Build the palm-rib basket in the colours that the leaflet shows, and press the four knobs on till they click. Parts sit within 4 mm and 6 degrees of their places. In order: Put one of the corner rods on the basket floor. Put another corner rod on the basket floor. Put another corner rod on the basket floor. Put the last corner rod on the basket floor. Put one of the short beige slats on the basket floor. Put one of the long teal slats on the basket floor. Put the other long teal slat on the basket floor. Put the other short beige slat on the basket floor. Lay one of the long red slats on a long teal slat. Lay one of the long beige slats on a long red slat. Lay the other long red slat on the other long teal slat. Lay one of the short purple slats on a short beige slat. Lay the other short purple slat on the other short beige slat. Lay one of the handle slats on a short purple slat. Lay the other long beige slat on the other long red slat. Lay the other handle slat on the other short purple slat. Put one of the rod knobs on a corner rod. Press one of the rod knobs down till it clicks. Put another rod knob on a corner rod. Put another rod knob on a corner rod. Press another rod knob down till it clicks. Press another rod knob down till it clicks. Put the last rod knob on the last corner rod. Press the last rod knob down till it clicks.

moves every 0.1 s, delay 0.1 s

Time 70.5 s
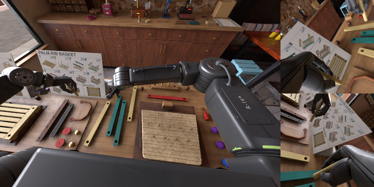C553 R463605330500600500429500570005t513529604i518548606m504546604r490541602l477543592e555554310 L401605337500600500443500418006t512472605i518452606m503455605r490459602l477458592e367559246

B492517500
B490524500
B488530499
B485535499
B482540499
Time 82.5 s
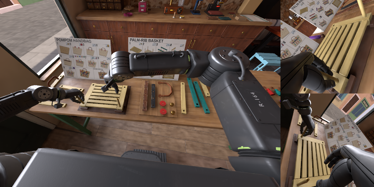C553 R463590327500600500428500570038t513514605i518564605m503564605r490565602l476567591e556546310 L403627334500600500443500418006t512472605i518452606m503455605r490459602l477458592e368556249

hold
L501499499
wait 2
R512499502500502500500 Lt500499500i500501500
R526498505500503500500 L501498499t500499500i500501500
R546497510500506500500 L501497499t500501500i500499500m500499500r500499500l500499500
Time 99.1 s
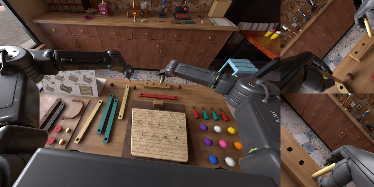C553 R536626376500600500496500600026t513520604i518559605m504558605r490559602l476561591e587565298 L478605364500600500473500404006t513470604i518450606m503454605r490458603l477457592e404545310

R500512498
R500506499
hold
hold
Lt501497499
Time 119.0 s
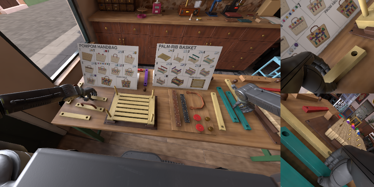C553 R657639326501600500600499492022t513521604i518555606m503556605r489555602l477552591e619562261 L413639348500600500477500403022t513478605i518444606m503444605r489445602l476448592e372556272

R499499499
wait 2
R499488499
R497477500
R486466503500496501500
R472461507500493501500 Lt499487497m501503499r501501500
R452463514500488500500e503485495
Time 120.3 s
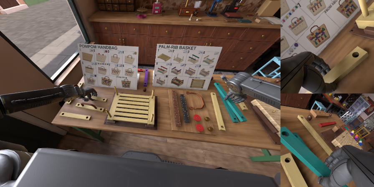C553 R628622336501600500599499516022t513521604i518555606m503556605r489555602l477552591e620552262 L413640348500600500477500403022t512479605i518445606m504444605r490444603l476448592e372556273

R418484522499477500500e481474536
R418484521499476500500e479477536
R417484521500476500500e475477538
R416483519500475501500e472476537
R416483516500475501500e470478536
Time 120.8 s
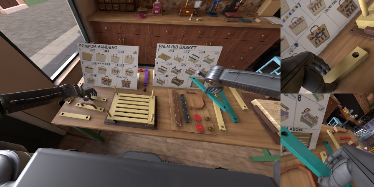C553 R595615345501600500588499547022t513521604i518555606m503556605r489555602l477552591e612542276 L413640348500600500477500403022t512479605i518445606m504444605r490444603l476448592e372556273

R416484513500474501500e468480534
R415484509500474501500e463476534
R414484506500474501500e461477532
R415483502500474500500e460480530
R415484499499475500500e458484528
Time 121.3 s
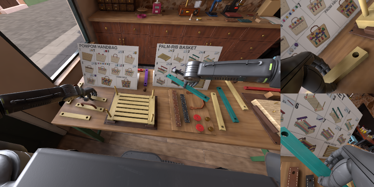C553 R561608350501600500566499575022t513521604i518555606m503556605r489555602l477552591e597532290 L413640348500600500477500403022t512479605i518445606m504444605r490444603l476448592e372556272

R415484496500475501500e453477525
R415484495500476501500e451479523
R415484494500477501500e449482521 Lt501487497i499507498
R415483493500478501500e449490520
R415484493500479501500e448494518 L501499499
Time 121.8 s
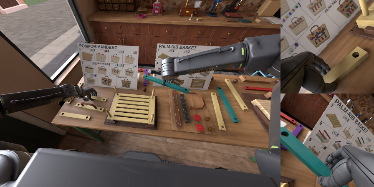C553 R529603350501600500540499592022t513521604i518555606m503556605r489555602l477552591e582526298 L413639348500600500477500403022t512479605i518445606m504444605r490444603l476448592e373556272

R416484493500480501500e446497516
R419487494500482501500e446500513
R426491494500485501500t498511497r501498499e448503511
R443500495500488501500e458508509
R462508497500492501500e470511507
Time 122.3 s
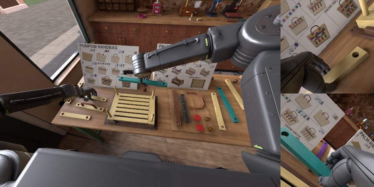C553 R493597348501600500513500599022t512521604i518555606m503556605r489555602l477552591e557524305 L414639348500600500477500403022t512479605i517445606m504444605r490444603l476448592e373556272

R480509498
Lt502486497
Rt501512497r500498500
hold
hold
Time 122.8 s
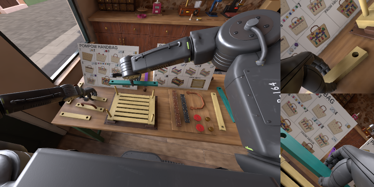C553 R486600347500600500507500600022t512521604i518555606m503556605r490556602l477552591e553527306 L414639348500600500477500403022t513478605i517444606m504444605r490444603l476448592e373556272

hold
hold
R503500499
hold
hold
hold
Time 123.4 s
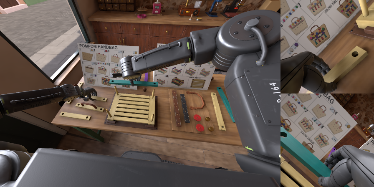C553 R486600347500600500507500600022t512521604i518555606m503556605r490556602l477552591e553527306 L414639348500600500477500403022t513478605i517444606m504444605r490444603l476448592e373556272

hold
R501504499500501499500
R501509499500503499500
R501514498500504499500
R500516498
R501516499t502512497r500497499
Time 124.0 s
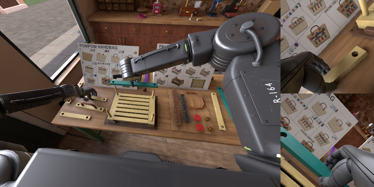C553 R486603347501600500510500599022t512521604i518555606m503556605r490556602l477552591e551529307 L414639348500600500477500403022t513478605i517444606m504444605r490444603l476448592e373556272

R501515499
R501514499
R501512498 Lt500487496i500508498
hold
R501504499
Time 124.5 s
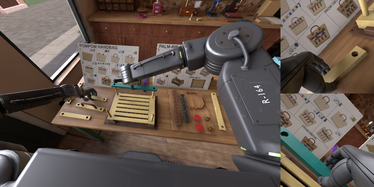C553 R486609347501600500511500599022t513521604i518555606m503556605r489555602l477552591e551532308 L414639348500600500477500403022t513478605i518444606m504444605r490444603l476448592e373556272

R501501499
hold
hold
R500512498500501500500e495505501
R500524498e495519504
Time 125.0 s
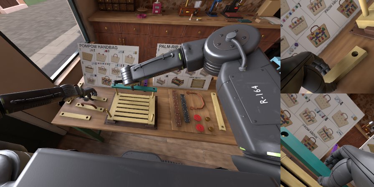C553 R486610347501600500511500599022t513521604i518555606m503556605r489555602l477552591e550533308 L414639348500600500477500403022t513478605i518444606m504444605r490444603l476448592e373556272

R500535499e496532506
R501537500501501500500e497537506
R501539499e497539505
R501537498e500538503
R501529498e499531502
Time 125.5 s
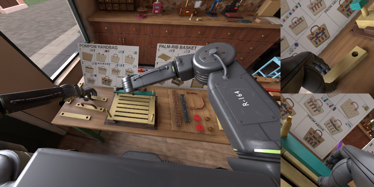C553 R486624347502600500512500599022t513521604i518555606m503556605r489555602l477552591e549544310 L414640348500600500477500403022t513478605i518444606m504444605r490444603l476448592e373556272

R501520498
hold
R501504499500500500500
hold
hold
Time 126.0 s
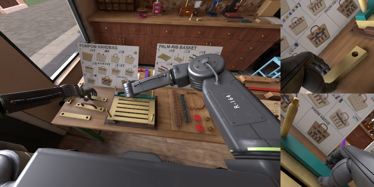C553 R486631347502600500512500599022t513521604i518555606m503556605r489555602l477552591e549552310 L414640348500600500477500403022t513478605i518444606m504444605r490444603l476448592e373556272

R501499499
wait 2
Rt500506499i500496499m500499500r500499500
R501498499t500499500i500499500m500499500r500499500
Ri500501500m500501500r500501500l500501500
R501495499t500499500i500502500m500502500r500502500l500502500
R501487499t500499500i500503500m500503500r500503500l500503500
R501476499500501500500t500498500i500503500m500503500r500503500l500504500
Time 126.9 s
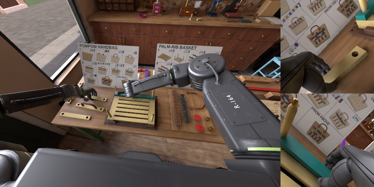C553 R486630347502600500512500599025t512519605i518557606m503557605r489557602l477553591e549551310 L414640348500600500477500403022t513478605i518444606m504444605r490444603l476448592e373556272

R503460498500504500500t500494500i500508500m500507500r500508500l500511500e504476499
R509447498500507500500t500495500l500511500e505457496
R522438498500511500500t500497500l500509500e509440491
R538437497500515500500e517429484
R558449496500518500500e528438481
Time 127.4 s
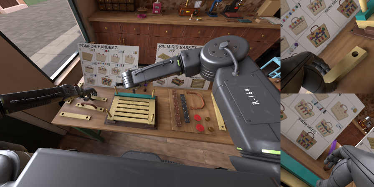C553 R492610347501600500523499597038t512514605i518565606m503564605r489565602l477566592e553533308 L414639348500600500477500403022t513478605i518444606m504444605r490444603l476448592e373556272

R572464495500519500500e542454480
R581482495500521500500e547469480
R586495495499522500500e545476479
R587503494499523500500e545485479
R587506494499524499500e546493480
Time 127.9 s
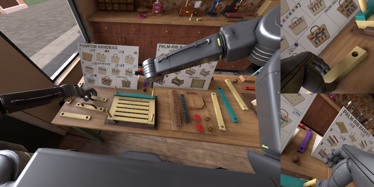C553 R522601345501600500549500587038t512514605i518565606m503564605r489565602l477566591e571518299 L414639348500600500477500403022t513478605i518444606m504444605r490444603l476448592e373556272

R588508493500525499500e548500479
R588509494500525499500e547504478
R588509494500525500500e546507476
R588509494500525500500e544508475
R588509493500526500500
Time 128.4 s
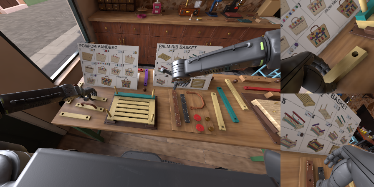C553 R557605343500600500576500565038t512514605i518565606m503564605r489565602l477566591e590519289 L413639348500600500477500403022t513478605i518444606m504444605r490444603l476448592e372556272

R588510493500526499500
R588510493500526499500
R589510494500525499500
R588509494500525499500
R588509493500524499500
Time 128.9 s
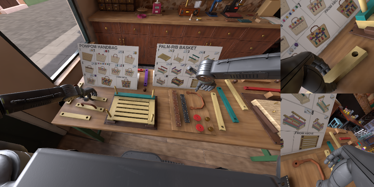C553 R592608341500600500594500535038t512514605i518565606m503564605r489565602l477566591e606526278 L413640348500600500477500403022t513478605i518444606m504444605r490444603l476448592e372556273

R588510493500523499500
R588511493500522499500
R587513494500521499500e518530485
R585517494500520499500e515535488
R579525494501518499500e511540495
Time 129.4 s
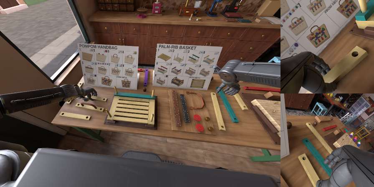C553 R627613340499600499600501505038t512514605i518565606m503564605r489565602l477566591e614536270 L413640348500600500477500403022t513478605i518444606m504444605r490444603l476448592e372556273

R569533493501515499500e505538502
R549535494501511499500
R529532495500508499500
R513522497
hold
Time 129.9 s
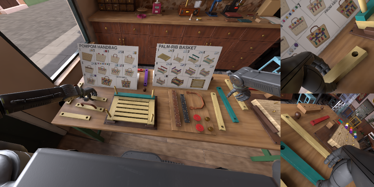C553 R645626338499600499599501489038t512514605i518565606m503564605r489565602l477566591e615548272 L413639348500600500477500403022t513478605i518444606m504444605r490444603l476448592e372556272

R501504499501501499500
R501500499
hold
hold
R500506499t500503500i500498500r500498500l500498500
R501513499t501508499i499496499m500499500e499512504
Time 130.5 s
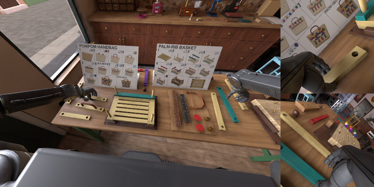C553 R646627338500600500599500488038t512514605i518565606m503564605r489565602l477566591e614548273 L413639348500600500477500403022t513478605i518444606m504444605r490444603l476448592e372556273

R501520499t500502500i500498500m500500501e497518504
R502523499m500498501e496517506
R501523499m500499500
R501521499
R500517499e496513505
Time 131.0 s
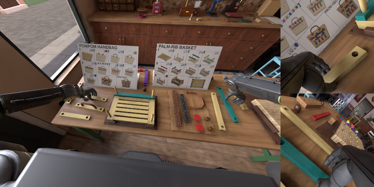C553 R647634338500600500599500488033t513517605i518563606m503563606r489563602l477564591e613553274 L413639348500600500477500403022t513478605i518444606m504444605r490444603l476448592e372556273

R499512499e498513502
hold
R500502499
hold
R500500499
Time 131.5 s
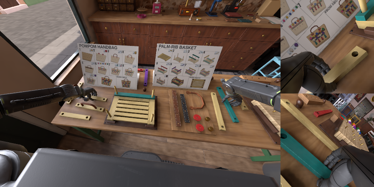C553 R647639338500600500599500488034t512516605i518563606m503563605r489563602l477564591e613557275 L413639348500600500477500403022t513478605i518444606m504444605r490444603l476448592e372556272

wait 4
R499499499
hold
hold
hold
Rt500503500i500496500m500498500r500497500l500497500 Lm499504498
Rt500505500i500494500m500492500r500491500l500494500
Rt500505500i500494500m500490500r500495500
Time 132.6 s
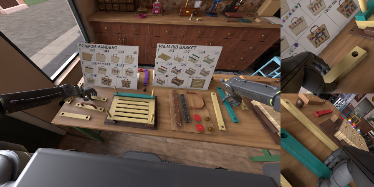C553 R646639338500600500599500488031t512517605i518561606m503562605r489562602l477563592e613557275 L413639348500600500477500403022t513478605i518444606m503444605r490444603l476448592e372556272

Rt500505500i500493500m500495500r500494500l500495500
Rt500501500i500497500m501500500r500495500l500495500
Rt500505499i499497499m500500499r500494500l500494500
Rt501510497i499496498m500498499r500498499
Rt501514496i499495498m500497499r500497499
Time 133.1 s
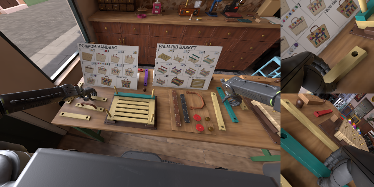C553 R646639338500600500599500488024t512520605i518555606m504556605r489555603l476554592e613557275 L413639348500600500477500403021t513478605i518444606m503444605r490444603l476448592e372556272

hold
Rt500512497i500493498m500497499r501498499l500499500
Ri500492498
hold
hold
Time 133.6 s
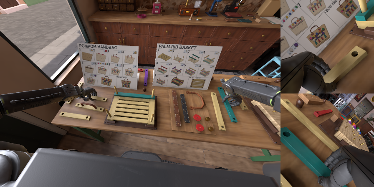C553 R646639338500600500599500488022t513522604i517556605m503556605r490555602l476552591e613557275 L413639348500600500477500403021t513478605i518444606m503444605r490444603l476448592e372556272

R499489499 L500489499500501500500
R498477498 L502479500500504500500
R493460498500496500500 L510470501501515500500
R484449497500492500500 L518468502500527500500
R466445497500486500500 L523469503500536500500t499488497m501503499
R447448497500482500500e511476477 L524471505500541500500
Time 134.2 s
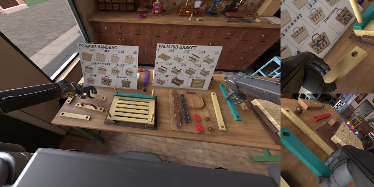C553 R643627338500600500600500493022t513522604i517556605m503556605r490555602l476552591e617550268 L417631349499600500459499409021t513478605i518444606m503444605r490444603l476448592e372553271

R431458496500479500500e506476485 L523472505500542499500
R422468495499477500500t499512497r500499500e501474493 L521474505500543499500
R417477494499476501500e496473502 L521474504500544498500
R415482494499474501500e492474509 L521475503500544499500
R414485494499473501500e489475514 L522475503501544499500
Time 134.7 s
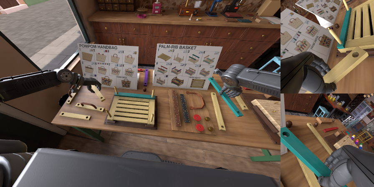C553 R615612337501600501597499524021t513522604i517556605m503556605r490555602l476552591e618540265 L425620351499600499415499447022t512478605i518444606m504444605r490444603l476448592e375551279

R413486494499472501500e486479519 L522475503501543499500
R413486493499471501500e483481523 L523474504500543499500
R413486493499471501500e479481527 L523473504500542499500
R413487493500471501500e471474532 L523473504500538500500
R413487494500471501500e467473534 L521476503500531500500
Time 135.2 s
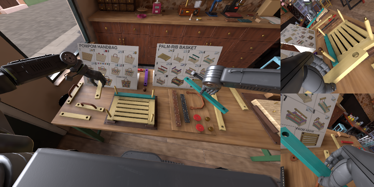C553 R580606335501600501581499559021t512522604i517556605m503556605r490555602l476552591e611531274 L435610352500600500400500505022t512478605i518444606m504444605r490444603l476448592e383549292

R413486494500471501500e457467536 L515483502500520500500t501488497
R413486493499471501500e453469535 L508490500
R413486493499472501500e450473534 L503496499500504500500
R413486493499473501500e447478532
R413487493499475501500e440475528
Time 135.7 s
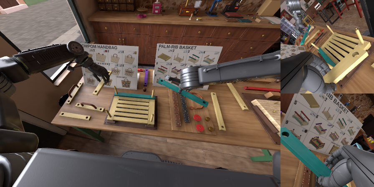C553 R545601333501600501552499586021t512522604i517556605m503556605r490555602l476552591e592520288 L439605353500600500404500528022t512478605i518444606m504444605r490444603l476448592e387548296

R414487493500476501500i500493498r500498499e437478525
R417490493500479501500e439485522 L500499499
R423493494500481501500e445494520
R441502495500486501500
R460509496500490501500
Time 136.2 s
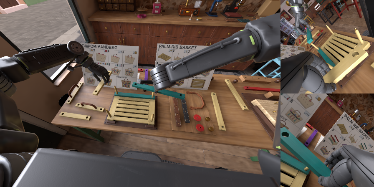C553 R515597332501600501526499597021t512522604i518556605m503556605r490555602l476552591e573513296 L439605353500600500404500528022t512478605i518444606m504444605r490444603l476448592e388548296

R479511497
R491507498500497501500
hold
hold
hold
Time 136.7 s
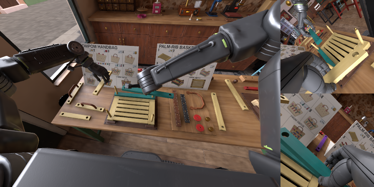C553 R504600331500600500517500599021t512522604i518556605m503556605r490555602l476552591e565516300 L439605353500600500404500528022t512478605i518444606m504444605r490444603l476448592e388548296

B499500501
B491503505
B477509513
B463514522
B455517528
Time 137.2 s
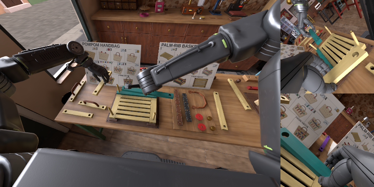C554 R504600330499600500517500599021t512522604i518556605m503556605r490555602l476552591e563515297 L439605352500600499404500528022t512478605i518444606m504444605r490444603l476448592e386547293

R497497494 B453517529
B459516525
Ri500494499m500496499 B471511517
B487505507
hold
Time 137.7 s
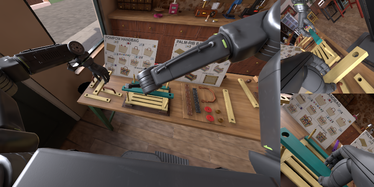C553 R505599332500600501517499599022t512522604i518556606m503556605r490555602l476552591e567516302 L440605354501600500404501528022t512478605i518444606m504444605r490444603l476448592e390548299

hold
hold
Lt502487497i500509497
hold
hold
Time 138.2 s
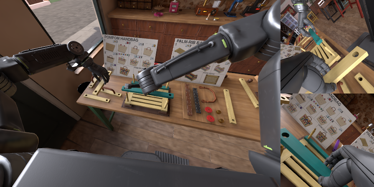C553 R504599331500600501517499599021t512522604i518556606m503556605r490555602l476552591e565516300 L439605353501600500404500528022t513479605i518445605m504444605r490444603l476448592e388548296

hold
hold
hold
hold
hold
